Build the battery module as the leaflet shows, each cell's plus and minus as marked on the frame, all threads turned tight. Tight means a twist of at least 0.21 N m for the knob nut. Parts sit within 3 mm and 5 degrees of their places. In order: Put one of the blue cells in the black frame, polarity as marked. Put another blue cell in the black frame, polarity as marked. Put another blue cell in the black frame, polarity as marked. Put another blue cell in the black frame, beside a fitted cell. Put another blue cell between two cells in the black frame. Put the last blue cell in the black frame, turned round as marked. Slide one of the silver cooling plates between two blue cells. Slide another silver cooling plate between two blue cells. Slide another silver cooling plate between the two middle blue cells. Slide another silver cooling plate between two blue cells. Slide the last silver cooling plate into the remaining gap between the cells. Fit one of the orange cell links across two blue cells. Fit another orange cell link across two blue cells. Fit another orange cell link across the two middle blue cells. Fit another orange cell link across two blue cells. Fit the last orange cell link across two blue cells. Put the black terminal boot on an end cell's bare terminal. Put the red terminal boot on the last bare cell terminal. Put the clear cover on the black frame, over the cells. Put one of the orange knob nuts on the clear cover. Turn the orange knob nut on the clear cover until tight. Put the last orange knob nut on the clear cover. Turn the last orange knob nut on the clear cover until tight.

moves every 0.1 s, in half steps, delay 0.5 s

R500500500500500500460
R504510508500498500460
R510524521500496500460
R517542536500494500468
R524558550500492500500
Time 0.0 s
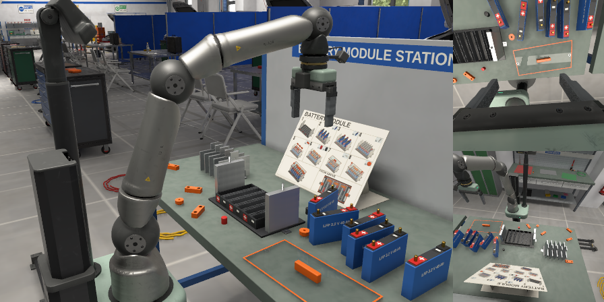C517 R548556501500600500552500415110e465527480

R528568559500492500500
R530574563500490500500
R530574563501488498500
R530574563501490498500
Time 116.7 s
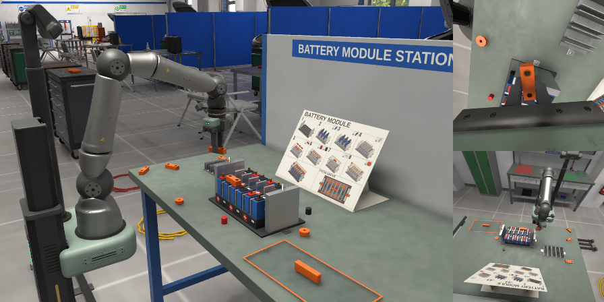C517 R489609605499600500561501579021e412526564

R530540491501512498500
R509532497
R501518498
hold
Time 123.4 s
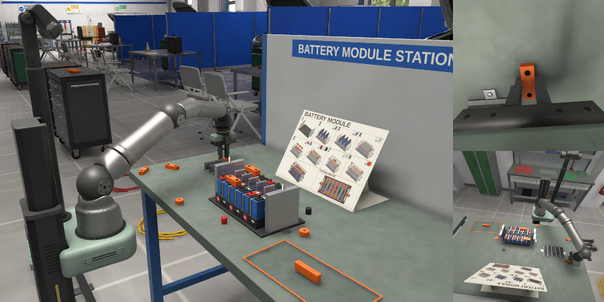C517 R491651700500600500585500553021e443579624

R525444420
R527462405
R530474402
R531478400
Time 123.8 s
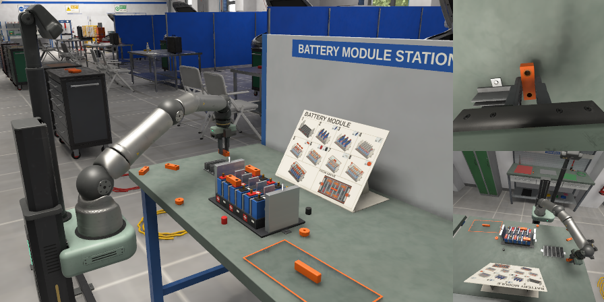C517 R491639698500600500585500553021e442575623

R532480399
R532480399
R533478401
R531478400
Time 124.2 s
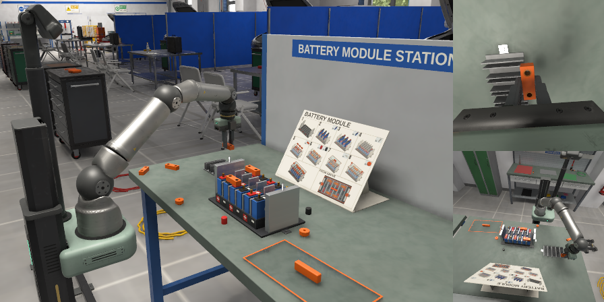C517 R497628679500600500585500553021e443560610

R531480400
R532480399
R533478401
R531478400
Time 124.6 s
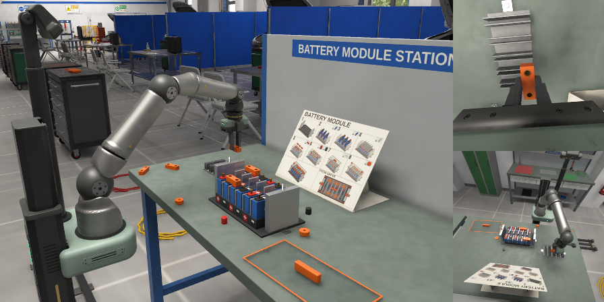C517 R504623657500600500585500553021e442549595

R531480400
R532480399
R533480401
R531478400
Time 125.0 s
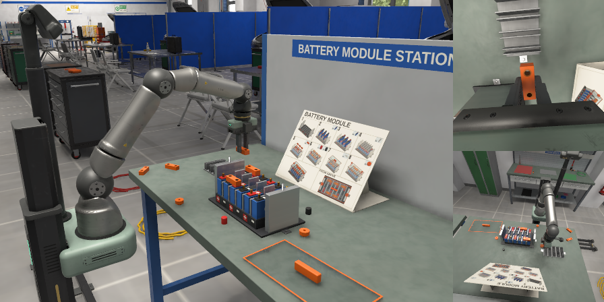C517 R511619634500600500585500553021e440542583

R532480399
R532484399
R531492403
R526516419
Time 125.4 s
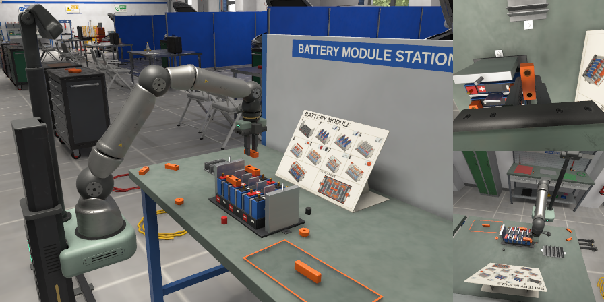C517 R518614612500600500585500553021e439539573

R519540440
R510546468
R503536488
R500520500
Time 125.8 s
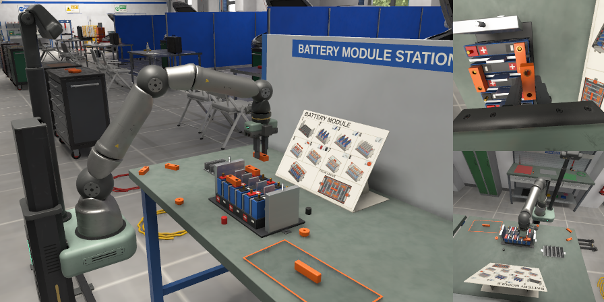C517 R525610589500600500585500553021e439538564

hold
hold
hold
R502504501
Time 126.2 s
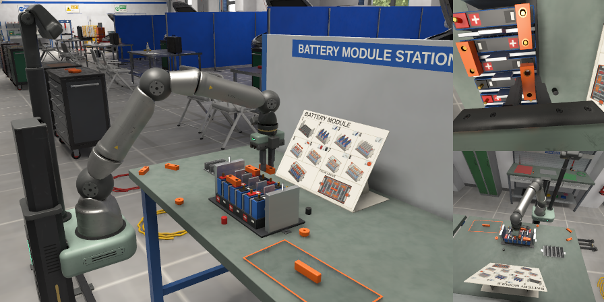C517 R529618578500600500585500553021e442540560

R502508501
R500512500
R500514500
R500514500
R500516500
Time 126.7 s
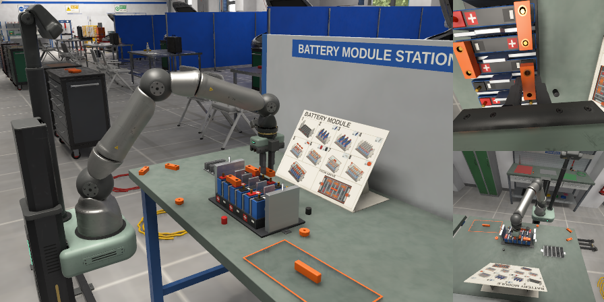C517 R529620578500600500585500553021e443540560

R500514500
R500512500
R500508500
hold
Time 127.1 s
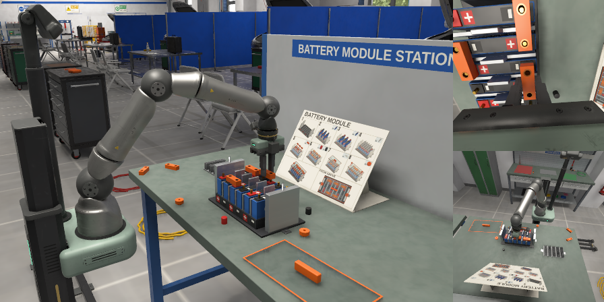C517 R529622578500600500585500553021e443540560

hold
R500506500500500500517
hold
hold
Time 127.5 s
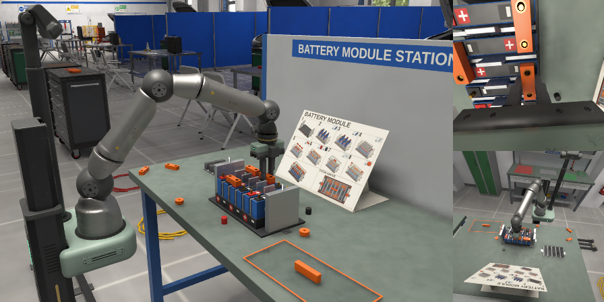C517 R529625578500600500585500553021e444541560

hold
R500486500
R500466500
R495444504
R489426512
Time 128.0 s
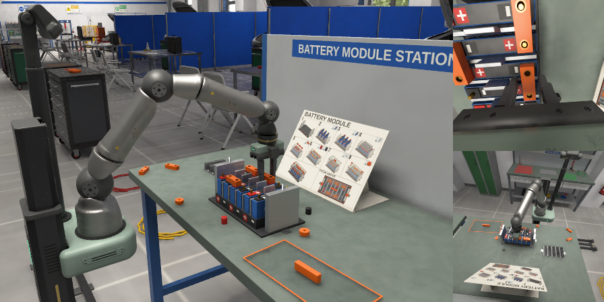C517 R529626578500600500585500553038e444541560

R472428532500496500500
R449446555500492500500
R433470571500492500500
R427490576499490502500
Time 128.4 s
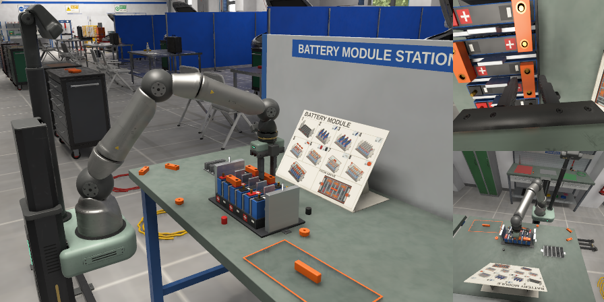C517 R529622578500600500585500553038e443540560

R426504578499490502500
R428514579500490500500
R428518579502490501500
R426518578502490501500
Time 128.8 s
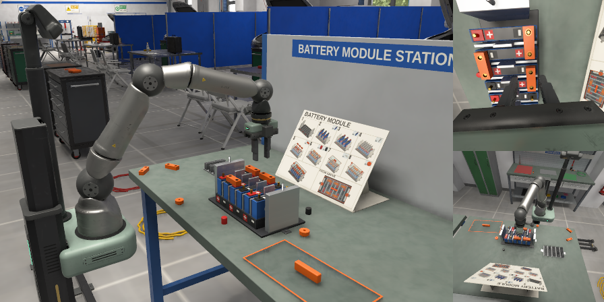C517 R522608585501600500583500555038e436535562

R426518578500490500500
R426518578500490500500
R428518579502490501500
R426518578500490500500
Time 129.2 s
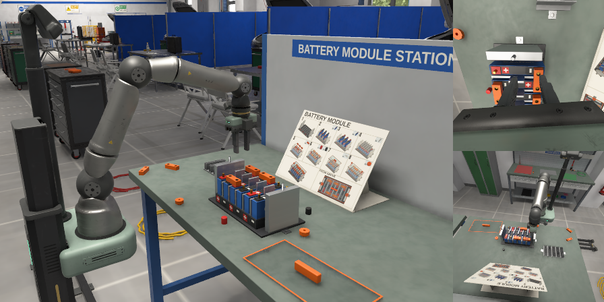C517 R506608603501600499579500561038e425531566

R428518579500490500500
R428518579499490502500
R426520578501490503500
R426520578502490501500
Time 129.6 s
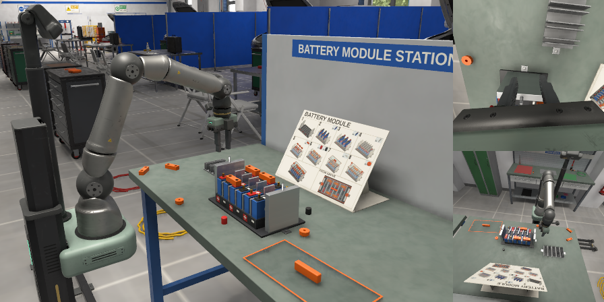C517 R489612620501600500574500567038e419528569

R426518578500490500500
R428518579500490500500
R429520577500490500500
R427526576502490501500
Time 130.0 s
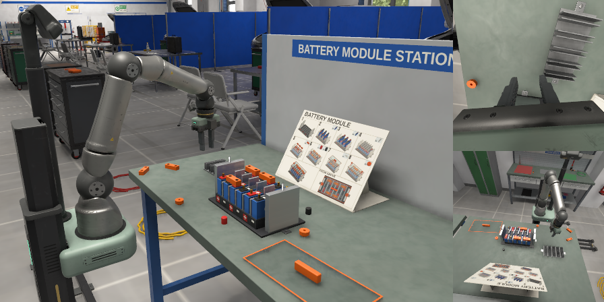C517 R473616638500600499568500573038e416528574

R430534576502490501500
R432542572500490500500
R442554562500492500500
R455564549503494499500
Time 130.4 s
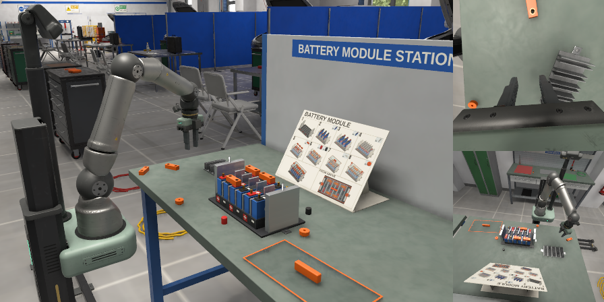C517 R456620656500600499563500578038e417530581

R472562532
R486550514500498500500
R495530504
R500512500
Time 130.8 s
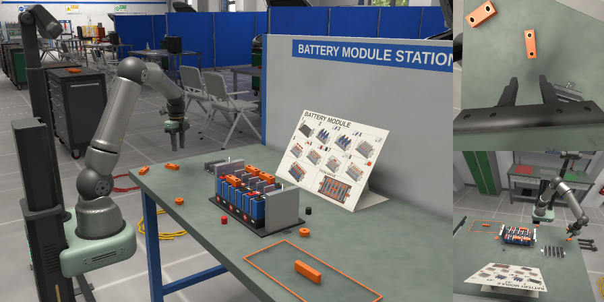C517 R440628672500600499556501583038e419535592

hold
hold
hold
R500518500
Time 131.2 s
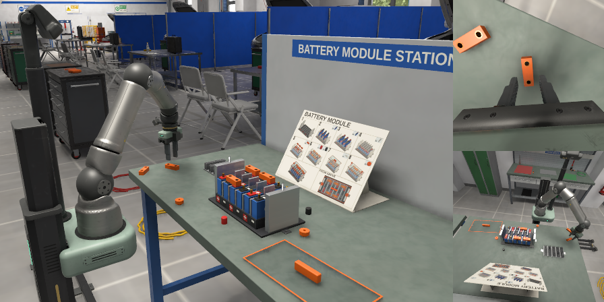C517 R433641680500600500554500584038e421540601

R500536500
R500540500
R498532499
R500518500
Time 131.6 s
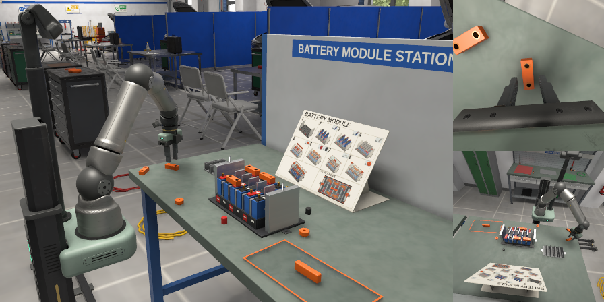C517 R433643680500600500554500584038e421540602

R500506500
hold
hold
R500500500500500500462
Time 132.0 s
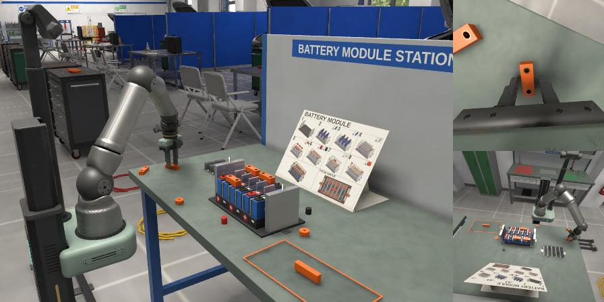C517 R433650680500600500554500584038e423542604

hold
hold
hold
R500496500
R500478500
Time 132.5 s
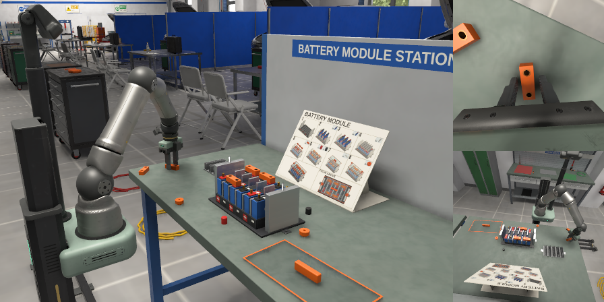C517 R433651680500600500554500584038e423543605

R501456498
R506432487500502500500
R515418474500504500500
R527418456500504500500
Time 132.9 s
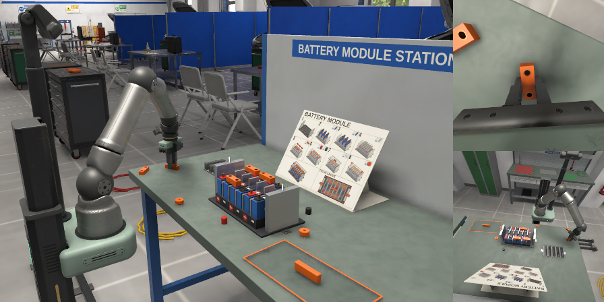C517 R433651680500600500554500584021e423543605

R538430439499506502500
R546446427499508502500
R551460421500508500500
R552472415500508500500
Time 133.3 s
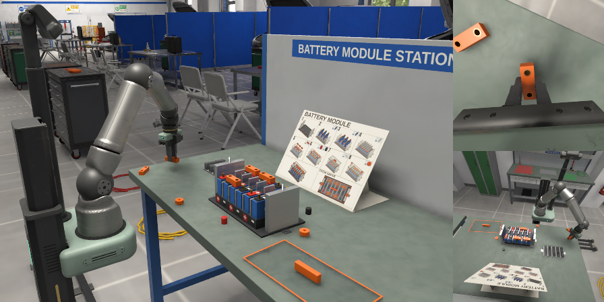C517 R434639678500600500555500584021e421540600

R554480413498508499500
R554484413498510499500
R555486411500510500500
R555486411499508502500
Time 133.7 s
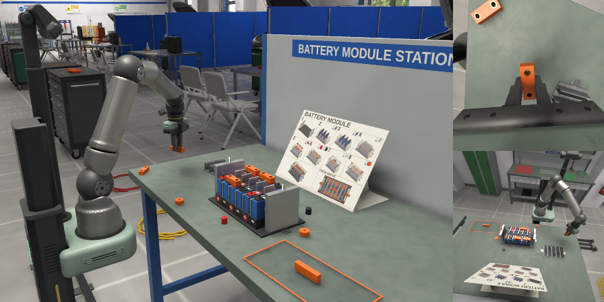C517 R443625664500600500559500581021e416532587

R555488414497508501500
R555488414498508499500
R555486411500510500500
R555486411500510500500
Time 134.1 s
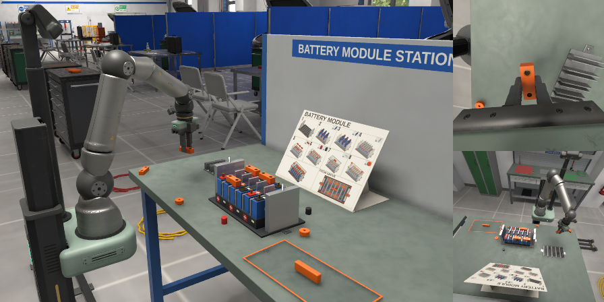C517 R455621644500600500564500577021e411527575

R556488413498508499500
R554488413498508499500
R554486413500510500500
R555486411500510500500
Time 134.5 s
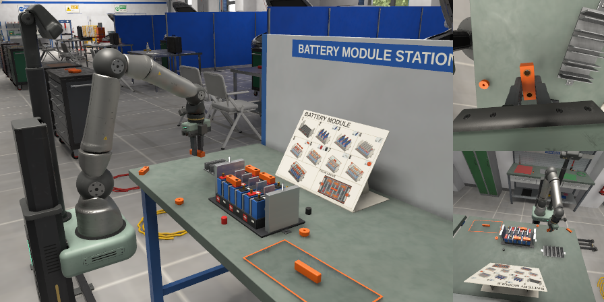C517 R467618625500600500569500572021e407525568

R556488413500508500500
R556488413498508499500
R555488411498510499500
R554488413500510500500
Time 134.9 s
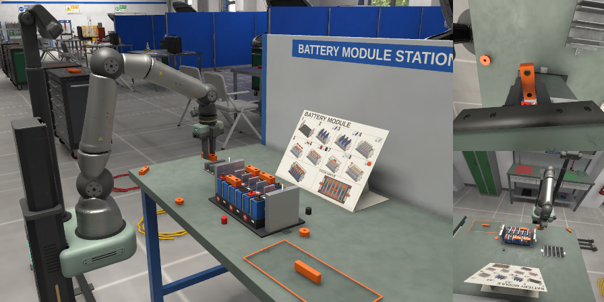C517 R480615605500600500574500567021e406524564

R555492411500508500500
R555498411498508499500
R552506415498510499500
R547522426500508500500
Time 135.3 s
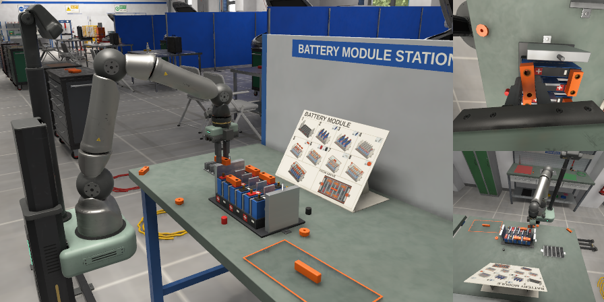C517 R492612585500600500578500562021e409525561

R537538441500506500500
R521540466
R508532488
R501518498
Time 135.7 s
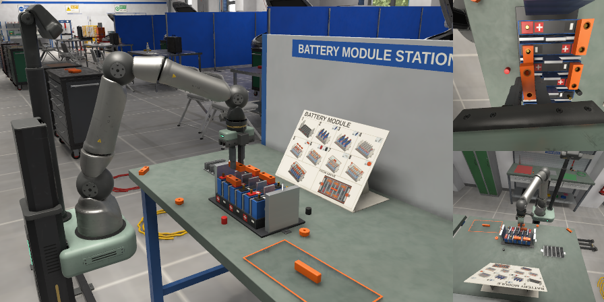C517 R504611565500600500583500556021e417527558

hold
hold
R500500500
hold
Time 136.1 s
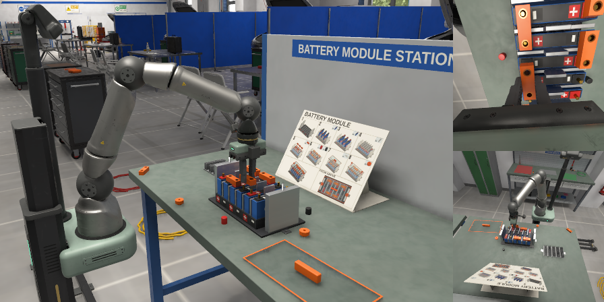C517 R511618555499600500585501553021e425530555

R500502500
R500506500
R500510500
R500512500
R500514500
R500516500
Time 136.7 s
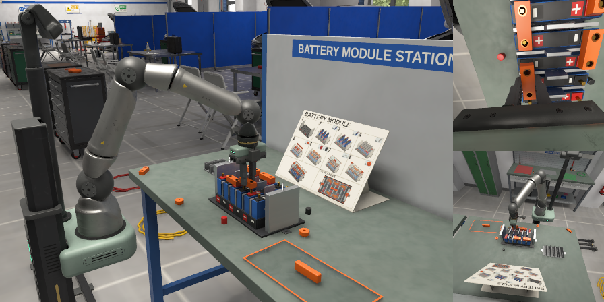C517 R511620555500600500585500553021e426531555

R500516500
R500514500
R500510500
R500506500
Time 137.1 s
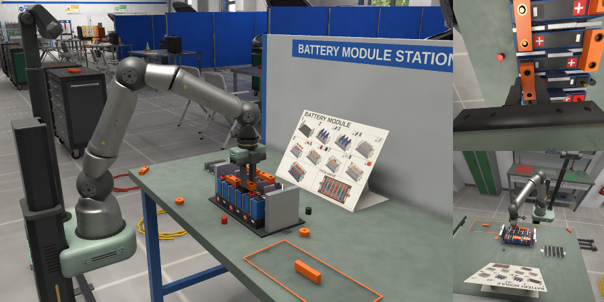C517 R511622555500600500585500553021e427531555

hold
hold
R500506500500500500517
hold
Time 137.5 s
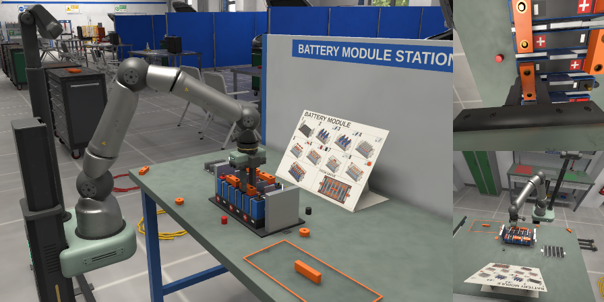C517 R511625555500600500585500553021e428531555

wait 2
R500488500
R500468500
R494448506500502500500
R483436518500504500500
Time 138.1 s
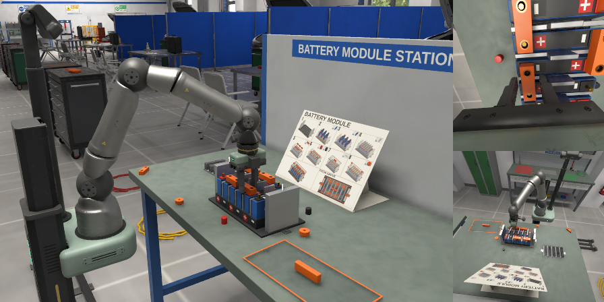C517 R511626555500600500585500553038e428532555

R467442538500506500500
R445466560500512500500
R431486574500514500500
R425500580500514500500
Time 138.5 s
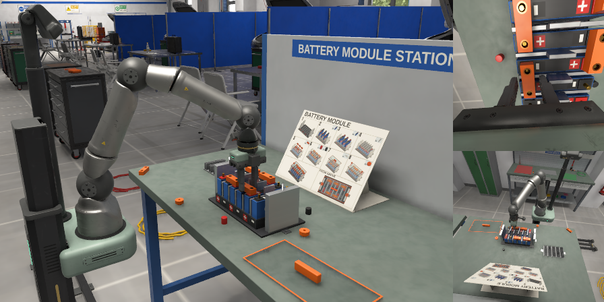C517 R511623555500600500585500553038e427531555

R426510578500516500500
R426514578502516501500
R426514578502516501500
R426516578499514502500
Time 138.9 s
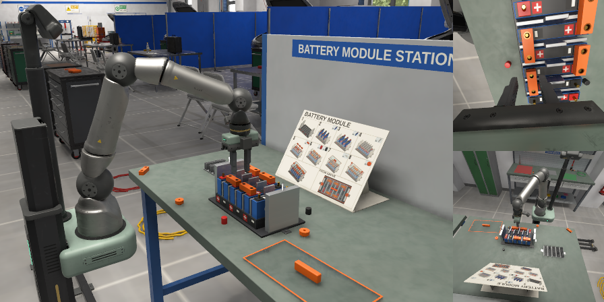C517 R504612563500600500588500548038e417527557

R428516579499514502500
R429516577502516501500
R427516576502516501500
R426516578502514501500
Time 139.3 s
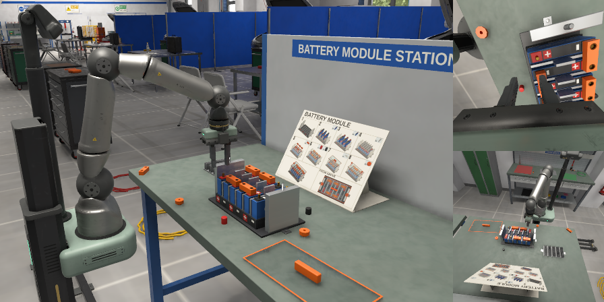C517 R487613580501600500593499538038e404524560

R428516579500514500500
R428516579500516500500
R426516578502516501500
R426516578502516501500
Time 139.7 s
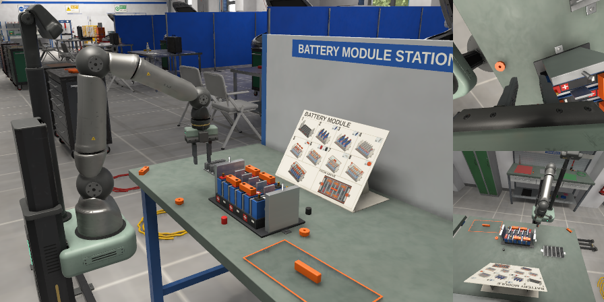C517 R470617598500600499597500526038e395523561

R428516579502514501500
R428516579502514501500
R428516579500516500500
R428516579500516500500
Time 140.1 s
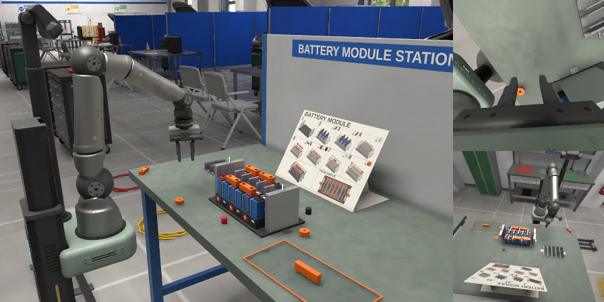C517 R454620616501600499599500515038e392523562

R426518578502516501500
R427520576502514501500
R429524577502514501500e542516552
R430530576502516501500
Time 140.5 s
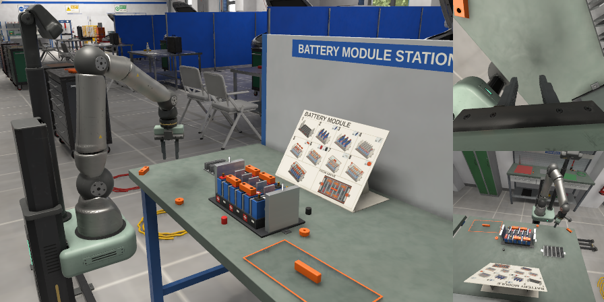C517 R437624633500600500600500503038e394523566

R437538569500514500500
R444546559500510500500
R459548543502508501500
R480542523
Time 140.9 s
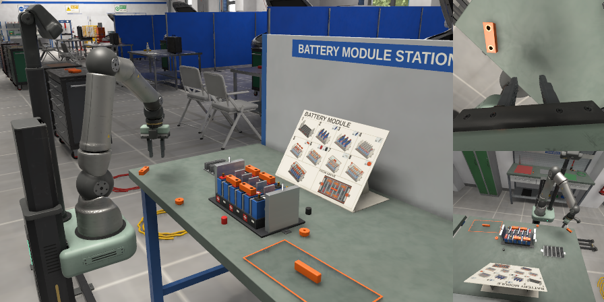C517 R421628651500600500600500491038e401525574

R494528508502502501500
R499512502
hold
hold
